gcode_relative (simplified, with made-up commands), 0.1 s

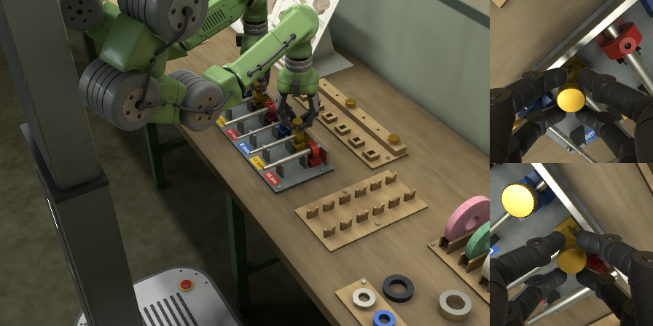R 405 -102 92, 0 0 -100, 80 -60 0, 8, tips 19 -12 147, 18 12 146, -18 12 147, -18 -12 147. L 404 90 90, 0 0 -100, -68 -74 0, 8, tips 19 12 147, 18 -12 147, -18 -12 146, -18 12 147. Base. Camera -245 -1126 1001, 34 68 -65, 88 -48 -4

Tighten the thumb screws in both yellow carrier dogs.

T1 G91 G1 X0.0 Y-0.2 Z-0.5 A0.0 B0.0 C0.0 S8.6
T2 G91 G1 X0.0 Y0.0 Z0.0 A0.0 B0.0 C0.0 S8.0
